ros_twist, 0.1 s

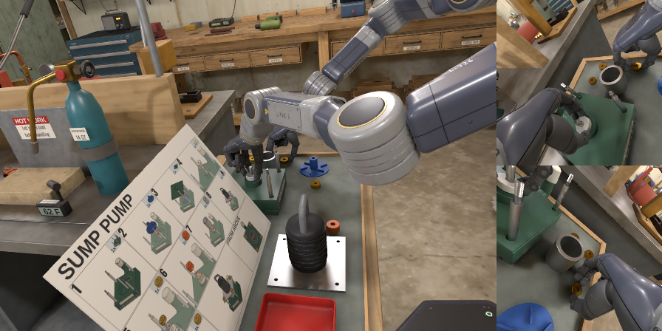R 522 -306 23, 0 0 -100, 99 -11 0, 24, tips 15 30 123, 23 71 125, 6 68 124, -10 40 65, -21 39 58. L 593 -123 90, 0 0 -100, -69 72 0, 24, tips 16 -28 124, 24 -66 125, 6 -67 125, -10 -42 60, -22 -41 54. Base. Camera 441 638 546, 18 -85 -49, -98 -12 -15

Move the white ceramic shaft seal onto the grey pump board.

right_twist: {linear: {x: 0.000, y: 0.000, z: 0.000}, angular: {x: 0.00, y: 0.00, z: 0.00}}
right_gripper: {position: 0.036}
right_thumb: {thumb_x: 0.000, thumb_y: 0.000, thumb_z: 0.000}
right_index: {index_x: 0.000, index_y: 0.000, index_z: 0.000}
right_middle: {middle_x: 0.000, middle_y: 0.000, middle_z: 0.000}
right_ring: {ring_x: 0.000, ring_y: 0.000, ring_z: 0.000}
right_little: {little_x: 0.000, little_y: 0.000, little_z: 0.000}
left_twist: {linear: {x: -0.004, y: 0.004, z: 0.043}, angular: {x: 0.00, y: 0.00, z: 0.00}}
left_gripper: {position: 0.009}
left_thumb: {thumb_x: 0.000, thumb_y: 0.000, thumb_z: 0.000}
left_index: {index_x: 0.000, index_y: 0.000, index_z: 0.000}
left_middle: {middle_x: 0.000, middle_y: 0.000, middle_z: 0.000}
left_ring: {ring_x: 0.000, ring_y: 0.000, ring_z: 0.000}
left_little: {little_x: 0.000, little_y: 0.000, little_z: 0.000}
cmd_vel: {linear: {x: 0.000, y: 0.000}, angular: {z: 0.00}}
